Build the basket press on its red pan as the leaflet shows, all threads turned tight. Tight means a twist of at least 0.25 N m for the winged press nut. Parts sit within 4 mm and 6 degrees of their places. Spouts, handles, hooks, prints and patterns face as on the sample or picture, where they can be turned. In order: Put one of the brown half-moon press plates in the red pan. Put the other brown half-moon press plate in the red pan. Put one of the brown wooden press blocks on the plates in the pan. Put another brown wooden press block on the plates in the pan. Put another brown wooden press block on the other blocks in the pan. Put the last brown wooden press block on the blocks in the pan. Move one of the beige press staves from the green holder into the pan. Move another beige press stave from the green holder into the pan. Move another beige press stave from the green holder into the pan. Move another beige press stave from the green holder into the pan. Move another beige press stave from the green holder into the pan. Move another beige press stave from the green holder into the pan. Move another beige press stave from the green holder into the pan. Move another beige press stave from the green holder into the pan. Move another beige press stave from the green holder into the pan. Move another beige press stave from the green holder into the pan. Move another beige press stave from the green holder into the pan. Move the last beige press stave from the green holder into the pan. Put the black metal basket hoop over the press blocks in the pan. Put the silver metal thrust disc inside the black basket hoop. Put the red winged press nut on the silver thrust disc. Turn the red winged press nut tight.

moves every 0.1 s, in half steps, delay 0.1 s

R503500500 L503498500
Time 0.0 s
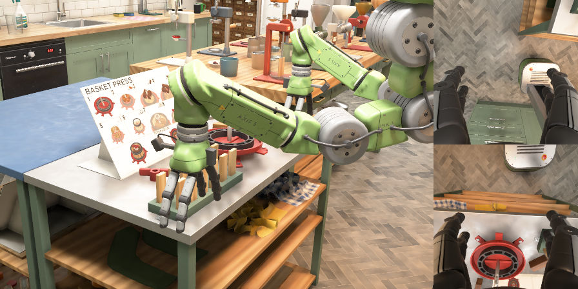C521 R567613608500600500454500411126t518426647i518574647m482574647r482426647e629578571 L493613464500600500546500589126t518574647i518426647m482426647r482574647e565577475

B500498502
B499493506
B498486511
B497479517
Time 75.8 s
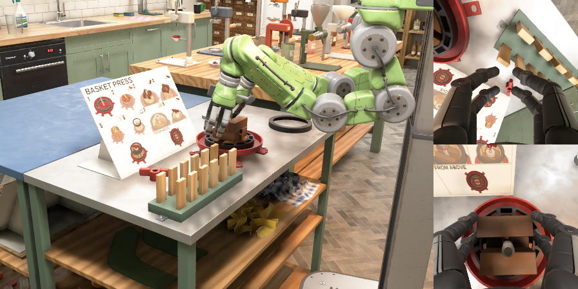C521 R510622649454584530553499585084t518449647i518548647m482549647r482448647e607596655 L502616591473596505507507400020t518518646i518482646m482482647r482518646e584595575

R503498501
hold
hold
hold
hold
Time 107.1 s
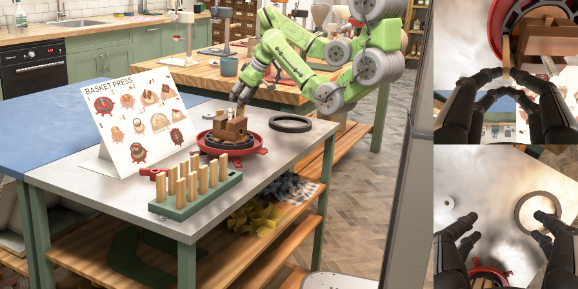C521 R552607730501598519600501490089t519448647i518553647m482553647r482448647e613570679 L523613663458587524448499415006t518511646i518489646m482496646r482506646e592588591

L501524497
L502532496
L501530497
L499518498
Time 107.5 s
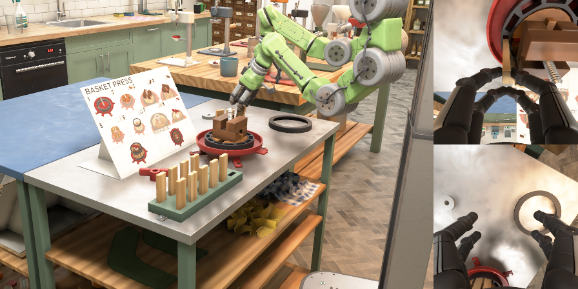C521 R552607730501598519600501490089t519448647i518553647m482553647r482448647e613570679 L523617663458587525448499415006t518511646i518489646m482496646r482506646e592590590

hold
hold
hold
L501498497
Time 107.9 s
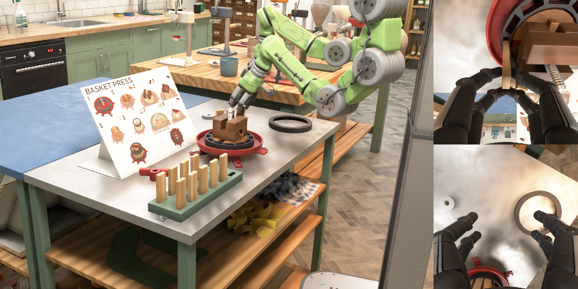C521 R552607730501598519600501490089t519448647i518553647m482553647r482448647e613570679 L523618663458587525448499415006t518511646i518489646m482496646r482506646e592590590

L502492496499500498500
L511490495494498490500
L522492493489498483500
L524498492493500488500
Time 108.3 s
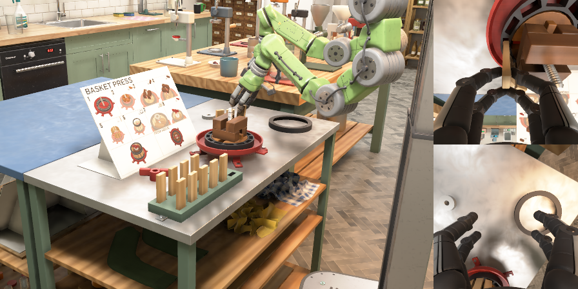C521 R551607730501598519600501490089t519448647i518553647m482553647r482448647e613570679 L524617663462590521448499414006t518511646i518489646m482496646r482506646e591588592

L519504493
L511504495
L502504496
L501504497
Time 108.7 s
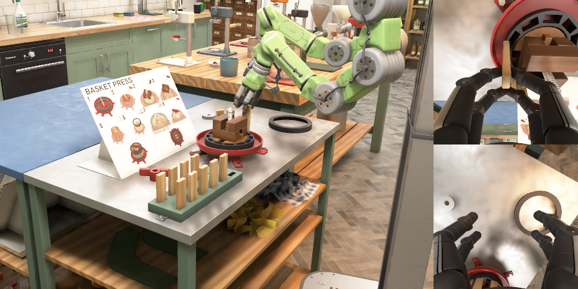C521 R552607730501598519600501490089t519448647i518553647m482553647r482448647e613570679 L528618662466592519448499415006t518511646i518489646m482496646r482506646e592588591

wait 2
Lt500492496i500511495m500512494r500488494
L501500497t501500500i500501500m500501500r500499500
Lt500501500i500499500m500499500r500501500
Lt500501500i500499500m500499500r500501500
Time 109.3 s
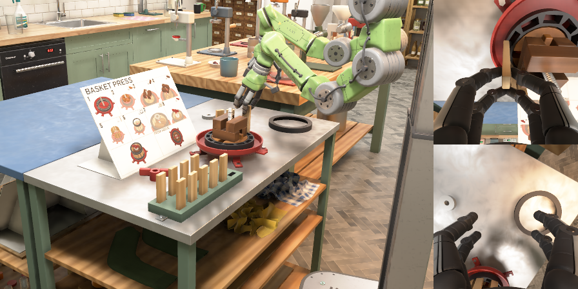C521 R552607730501598519600501490089t519448647i518553647m482553647r482448647e613570679 L527618662466592519448499414009t519512646i518488646m482495646r482507646e592588591

Lt500502500i500498500m500498500r500502500
Lt500503500i500498500r500502500
Lt500506500i500495500m500491500r500508500
Lt500504500i500496500m500490500
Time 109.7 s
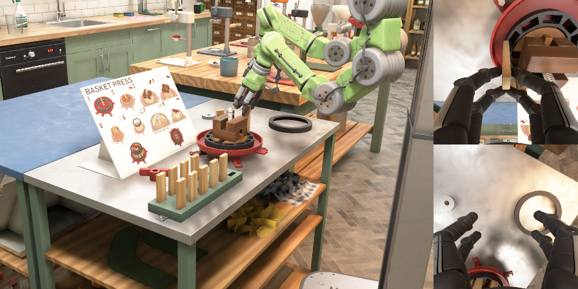C521 R551607730501598519600501490089t519448647i518553647m482553647r482448647e613570679 L527619662466592519448499414014t518515646i518486646m482493646r482510646e592588591

Lt500501500i500498500
Lr500503500
Lm500498500r500502500
hold
